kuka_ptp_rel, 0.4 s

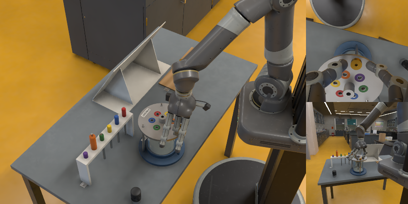R joints 19 4 47 133 -18 51 -62, 384 162 207, 1 0 -100, 18 98 0, 40, tips 0 -33 176, 30 125 156, 0 30 178, -30 125 156. Torso joints 750. Base. Camera 291 1197 1431, 13 -67 -73, -98 -19 0

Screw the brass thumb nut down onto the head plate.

PTP_REL {A1 7.37, A2 0.70, A3 7.70, A4 -0.03, A5 -1.06, A6 0.41, A7 -41.21}
GRIP(40.0)
